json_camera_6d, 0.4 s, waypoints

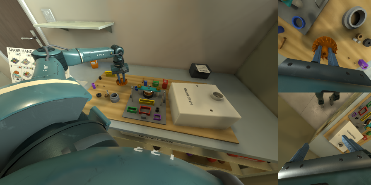R 347 -26 102, 0 73 68, -74 -46 49, 110. L -128 -89 682, 0 72 69, -96 19 -20, 21. Base. Head 42 43. Camera 484, 0 -73 -68
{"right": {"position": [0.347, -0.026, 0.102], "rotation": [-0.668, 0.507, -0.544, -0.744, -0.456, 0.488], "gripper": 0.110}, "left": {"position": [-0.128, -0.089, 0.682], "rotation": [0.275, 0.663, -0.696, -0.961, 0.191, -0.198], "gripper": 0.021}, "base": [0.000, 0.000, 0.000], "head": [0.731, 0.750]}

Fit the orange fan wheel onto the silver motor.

{"right": {"position": [0.348, -0.027, 0.101], "rotation": [-0.668, 0.507, -0.544, -0.744, -0.457, 0.488], "gripper": 0.110}, "left": {"position": [-0.058, -0.105, 0.626], "rotation": [0.484, 0.606, -0.632, -0.875, 0.333, -0.350], "gripper": 0.012}, "base": [0.000, 0.000, 0.000], "head": [0.730, 0.749]}
